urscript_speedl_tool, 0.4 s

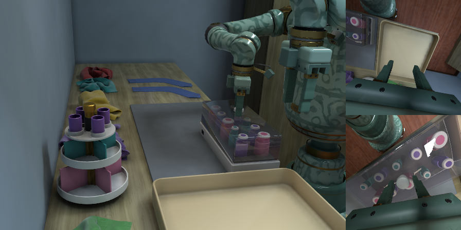R 229 392 1083, -1 100 0, -11 0 -99, 48. L 270 232 703, -1 100 -1, 22 -1 -98, 53. Base. Camera 1331, 1 36 93, 100 -4 0

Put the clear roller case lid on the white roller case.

speedl(in_tool([-0.001, -0.022, -0.100, 0.00, 0.00, 0.00]), a=5) # right
rq_move(144) # right
speedl(in_tool([0.000, 0.000, 0.000, 0.00, 0.00, 0.00]), a=5) # left
rq_move(132) # left
set_base([0.000, 0.000, 0.000])
